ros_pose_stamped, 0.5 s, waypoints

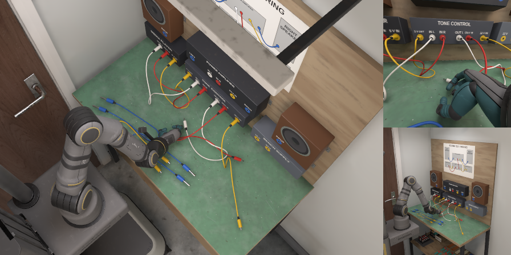R 470 27 21, 32 60 -73, 89 -46 0, 10, tips 14 23 90, 15 55 92, 5 37 62. Base. Camera 86 -510 1593, 26 28 -92, 73 -68 0
pose: {position: {x: 0.4701, y: 0.0271, z: 0.0211}, orientation: {x: -0.796, y: -0.482, z: -0.314, w: 0.189}}
gripper: {position: 0.0099}
thumb: {thumb_x: 0.0140, thumb_y: 0.0235, thumb_z: 0.0903}
index: {index_x: 0.0150, index_y: 0.0553, index_z: 0.0918}
middle: {middle_x: 0.0055, middle_y: 0.0366, middle_z: 0.0625}
base: {forward: 0.0000, left: 0.0000, turn_left: 0.000}

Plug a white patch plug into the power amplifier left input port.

pose: {position: {x: 0.5177, y: -0.0200, z: 0.0128}, orientation: {x: -0.795, y: -0.483, z: -0.315, w: 0.188}}
gripper: {position: 0.0102}
thumb: {thumb_x: 0.0140, thumb_y: 0.0231, thumb_z: 0.0909}
index: {index_x: 0.0149, index_y: 0.0557, index_z: 0.0918}
middle: {middle_x: 0.0055, middle_y: 0.0366, middle_z: 0.0626}
